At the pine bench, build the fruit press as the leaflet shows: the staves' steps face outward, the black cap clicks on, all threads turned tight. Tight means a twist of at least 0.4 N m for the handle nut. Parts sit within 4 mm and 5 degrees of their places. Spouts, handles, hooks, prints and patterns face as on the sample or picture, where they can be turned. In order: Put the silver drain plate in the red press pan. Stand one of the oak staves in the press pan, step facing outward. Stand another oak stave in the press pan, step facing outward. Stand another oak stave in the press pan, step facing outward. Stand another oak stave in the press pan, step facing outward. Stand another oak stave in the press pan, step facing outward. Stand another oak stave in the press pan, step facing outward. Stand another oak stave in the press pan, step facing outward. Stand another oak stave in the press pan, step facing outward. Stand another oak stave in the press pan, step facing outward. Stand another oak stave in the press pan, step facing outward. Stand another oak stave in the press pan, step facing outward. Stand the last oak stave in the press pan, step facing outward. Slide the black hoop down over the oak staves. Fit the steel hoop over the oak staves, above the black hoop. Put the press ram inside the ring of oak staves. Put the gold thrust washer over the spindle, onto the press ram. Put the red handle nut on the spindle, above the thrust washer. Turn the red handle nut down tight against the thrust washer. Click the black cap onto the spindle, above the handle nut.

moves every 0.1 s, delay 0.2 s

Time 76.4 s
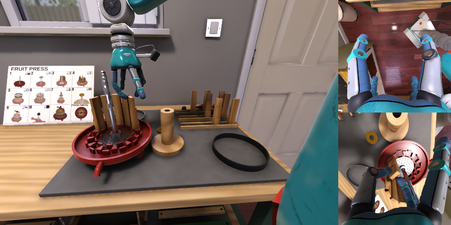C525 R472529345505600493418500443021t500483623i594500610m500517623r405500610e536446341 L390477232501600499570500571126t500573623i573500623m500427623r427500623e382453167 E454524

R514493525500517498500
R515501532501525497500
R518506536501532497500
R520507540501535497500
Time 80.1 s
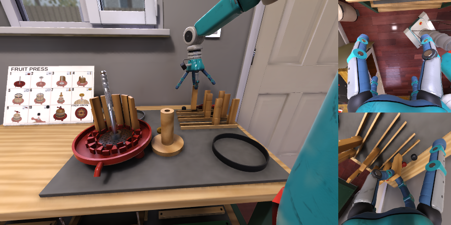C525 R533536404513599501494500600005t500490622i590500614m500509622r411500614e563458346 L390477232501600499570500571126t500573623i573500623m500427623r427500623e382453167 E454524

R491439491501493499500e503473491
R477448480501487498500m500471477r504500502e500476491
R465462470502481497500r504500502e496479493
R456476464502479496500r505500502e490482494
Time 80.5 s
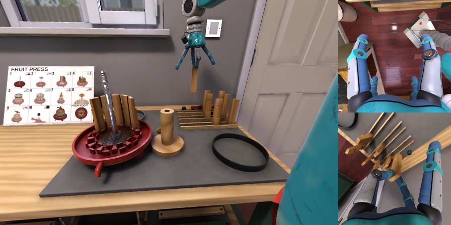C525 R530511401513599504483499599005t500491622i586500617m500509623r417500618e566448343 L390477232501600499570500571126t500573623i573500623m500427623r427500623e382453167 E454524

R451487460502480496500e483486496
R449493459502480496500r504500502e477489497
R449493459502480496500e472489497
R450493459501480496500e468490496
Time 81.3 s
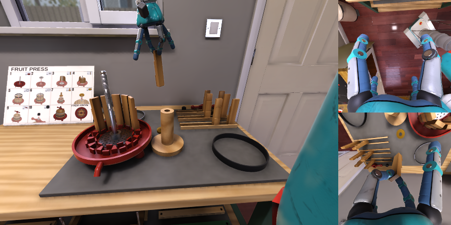C525 R488500368519597518429500570005t500491622i585500617m500509623r424500622e549435338 L390477232501600499570500571126t500573623i573500623m500427623r427500623e382453167 E454524

R451492459500480495500e454498484
R450493458500480495500e453500480
R450493459500480495500e452502476
R450492459499480495500e452505473
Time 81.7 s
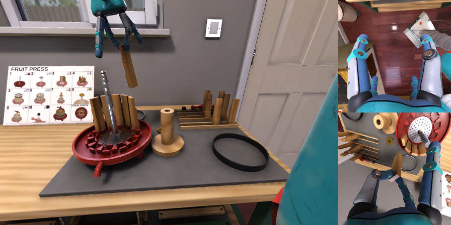C525 R465497350519595524411507546005t500491622i585500617m500509623r424500622e529433332 L390477232501600499570500571126t500573623i573500623m500427623r427500623e382453167 E454524

R451493459499480495500e452509470
R451500460499478494500e450516466
R455510464498477493500e454522465
R471530477499484495500e469525480
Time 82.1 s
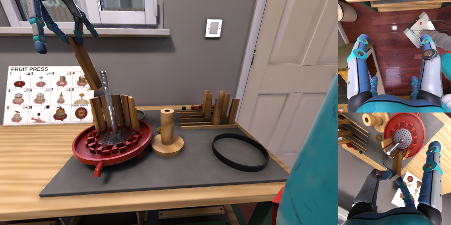C525 R443495333519594529402515516005t500491622i585500617m500509623r424500622e507435320 L390477232501600499570500571126t500573623i573500623m500427623r427500623e382453167 E454524

R490549493500492498500e485526499
R504556506500496499500e497525511
R510553510e501522514
R510542509
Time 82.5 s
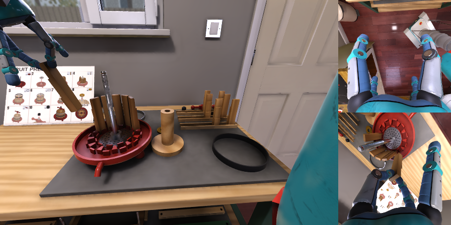C525 R433511325520593531403522496005t500491622i585500617m500509623r424500622e494446311 L390477232501600500570500571126t500573623i573500623m500427623r427500623e382453167 E454524

R508530506
R505516503
R502504500
hold
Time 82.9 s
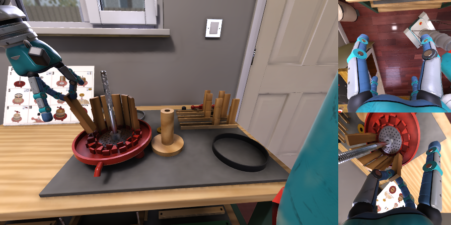C525 R436529329520593531403522495005t500491622i585500617m500509623r424500622e494454316 L390477232501600500570500571126t500573623i573500623m500427623r427500623e382453167 E454524

hold
R499502501501501499500
R497505503501501498500
R497504501
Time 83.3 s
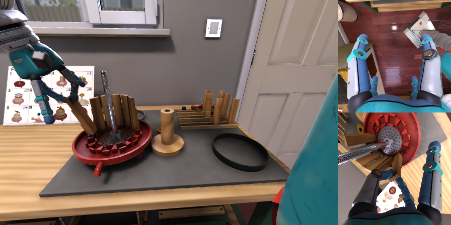C525 R436529329520593532403522495005t500491622i585500617m500509623r424500622e494455317 L390477232501600499570500571126t500573623i573500623m500427623r427500623e382453167 E454524

R499501499
R500500498
R499499497
R499499497500501501500
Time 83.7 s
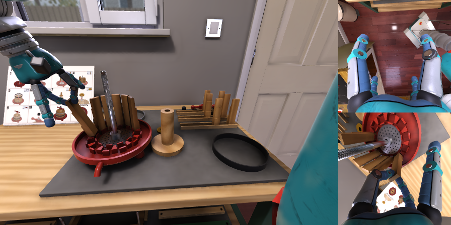C525 R435531329522592532403524496005t500491622i585500617m500509623r424500622e492457315 L390477232501600499570500571126t500573623i573500623m500427623r427500623e382453167 E454524

R501499499499501502500
R504499503496500504500
R507499506494500506500
R509499508493500507500
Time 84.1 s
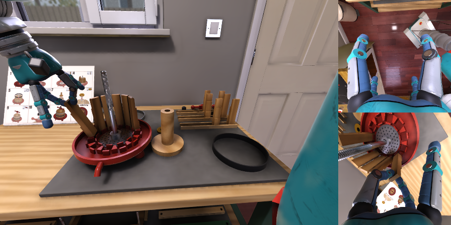C525 R435532329520593531403522496005t500491622i585500617m500509623r424500622e492457316 L390477232501600499570500571126t500573623i573500623m500427623r427500623e382453167 E454524

R510499509493500508500
R511499509492500509500
R511500509492500508500
R509502507494500506500e518498514
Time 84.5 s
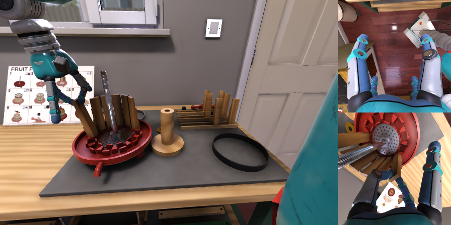C525 R438532332509597520401511494005t500491622i585500617m500509623r424500622e501455324 L390477232501600500570500571126t500573623i573500623m500427623r427500623e382453167 E454524

R506503505497500504500
R503503502
R501503501
hold
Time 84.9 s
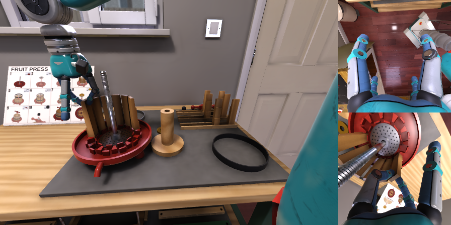C525 R441534335501599513400502494005t500491622i585500617m500509623r424500622e509455331 L390477232501600500570500571126t500573623i573500623m500427623r427500623e382453167 E454524

R501499499
R501499499
hold
Rt500516491m500477484r501500500
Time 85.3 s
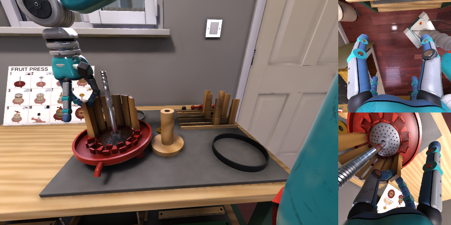C525 R441535335501599513400502494005t500491622i585500617m500509623r424500622e509456331 L390477232501600499570500571126t500573623i573500623m500427623r427500623e382453167 E454524

Rt500505497m500491495
Rt500499500m500501500r499500500
Rt500498500m500502500r499500500
Rt500497500m500503500
Rt500496500m500504500
Rt500494500i505500496m500506500r491500495
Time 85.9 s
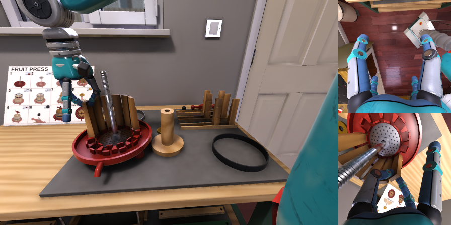C525 R441535335501599513400502494009t500488623i585500617m500511623r423500622e509456331 L390477232501600499570500571126t500573623i573500623m500427623r427500623e382453167 E454524

Rt500496500i508500494r486500492
Ri509500493r485500490
Ri507500494r488500491
R500496499i504500496r495500496
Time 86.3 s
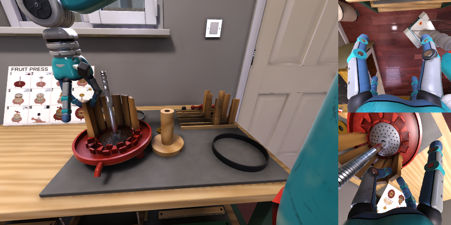C525 R441535335501599513400502494020t500483623i588500615m500516623r417500618e509456331 L390477232501600499570500571126t500573623i573500623m500427623r427500623e382453167 E454524

R498485499
R496472499r498500498
R493465498i502500498r497500497
R493463498i502500498r497500497
